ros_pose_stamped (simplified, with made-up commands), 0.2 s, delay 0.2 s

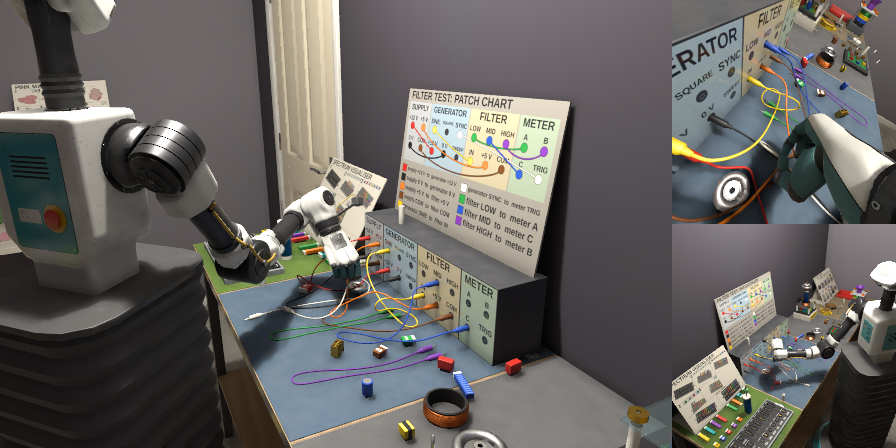R 503 -318 69, 26 -4 -97, -69 -71 -15, 0, tips 18 36 106, 20 49 107, 7 44 68, -10 42 60, -22 40 55. Base. Camera -652 -752 637, 88 36 -32, 37 -93 -3
pose: {position: {x: 0.5031, y: -0.3185, z: 0.0693}, orientation: {x: -0.915, y: 0.381, z: -0.129, w: 0.029}}
gripper: {position: 0.0000}
thumb: {thumb_x: 0.0177, thumb_y: 0.0356, thumb_z: 0.1058}
index: {index_x: 0.0195, index_y: 0.0488, index_z: 0.1074}
middle: {middle_x: 0.0066, middle_y: 0.0437, middle_z: 0.0675}
ring: {ring_x: -0.0102, ring_y: 0.0419, ring_z: 0.0603}
little: {little_x: -0.0217, little_y: 0.0404, little_z: 0.0548}
base: {forward: 0.0000, left: 0.0000, turn_left: 0.000}

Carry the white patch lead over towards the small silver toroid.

pose: {position: {x: 0.5070, y: -0.3283, z: 0.0612}, orientation: {x: -0.901, y: 0.405, z: -0.147, w: -0.055}}
thumb: {thumb_x: 0.0177, thumb_y: 0.0384, thumb_z: 0.1051}
index: {index_x: 0.0201, index_y: 0.0454, index_z: 0.1048}
middle: {middle_x: 0.0066, middle_y: 0.0438, middle_z: 0.0678}
ring: {ring_x: -0.0103, ring_y: 0.0419, ring_z: 0.0603}
little: {little_x: -0.0213, little_y: 0.0404, little_z: 0.0548}
